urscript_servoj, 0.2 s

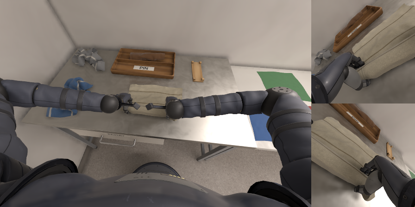R joints 70 25 -106 113 25 -82 102, 455 -30 881, 0 0 -100, 100 -1 0, 36, tips 16 4 124, 24 56 127, 3 56 127, -13 56 123, -27 55 109. L joints 77 53 -115 123 20 -63 96, 456 193 879, 0 0 -100, -100 2 0, 33, tips 16 -15 124, 22 -63 126, 4 -63 126, -12 -66 123, -27 -57 110. Torso joints 769. Base. Head 6 57. Camera 120 7 1466, 54 5 -84, 10 -100 0
servoj([1.2181, 0.4279, -1.8463, 1.9799, 0.4431, -1.4331, 1.7883]) # right
rq_move(158) # right
set_thumb([0.016, 0.004, 0.124]) # right
set_index([0.024, 0.056, 0.127]) # right
set_middle([0.003, 0.056, 0.127]) # right
set_ring([-0.013, 0.056, 0.123]) # right
set_little([-0.027, 0.055, 0.109]) # right
servoj([1.3361, 0.9291, -2.0135, 2.1419, 0.3496, -1.0913, 1.6702]) # left
rq_move(166) # left
set_thumb([0.016, -0.015, 0.124]) # left
set_index([0.022, -0.063, 0.126]) # left
set_middle([0.004, -0.063, 0.126]) # left
set_ring([-0.012, -0.066, 0.123]) # left
set_little([-0.027, -0.057, 0.110]) # left
set_torso([0.769])
set_base([0.000, 0.000, 0.0000])
set_head([0.0984, 0.9997])

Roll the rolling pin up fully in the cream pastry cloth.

servoj([1.2177, 0.4267, -1.8461, 1.9800, 0.4440, -1.4369, 1.7903]) # right
rq_move(198) # right
set_thumb([0.018, 0.048, 0.115]) # right
set_index([0.019, 0.032, 0.117]) # right
set_middle([0.005, 0.041, 0.120]) # right
set_ring([-0.012, 0.051, 0.120]) # right
set_little([-0.027, 0.053, 0.108]) # right
servoj([1.3365, 0.9275, -2.0128, 2.1434, 0.3506, -1.0970, 1.6720]) # left
rq_move(206) # left
set_thumb([0.018, -0.050, 0.115]) # left
set_index([0.021, -0.046, 0.119]) # left
set_middle([0.005, -0.052, 0.122]) # left
set_ring([-0.012, -0.060, 0.120]) # left
set_little([-0.027, -0.056, 0.110]) # left
set_base([0.000, 0.000, 0.0002])
set_head([0.0983, 0.9985])
